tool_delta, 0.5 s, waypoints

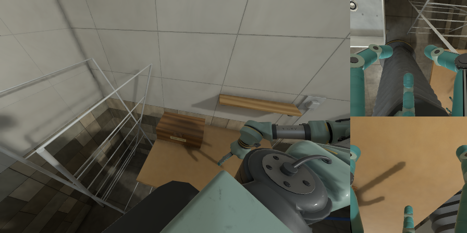R 315 599 310, 0 100 0, -28 0 -96, 142, tips 0 -82 147, 71 41 147, -71 41 147. L -426 202 -24, -16 97 20, -29 -24 93, 55, tips 0 35 147, 30 -18 147, -31 -18 147. Base. Head -38 42. Camera 703, 0 67 74, 100 0 0

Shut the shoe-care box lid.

done
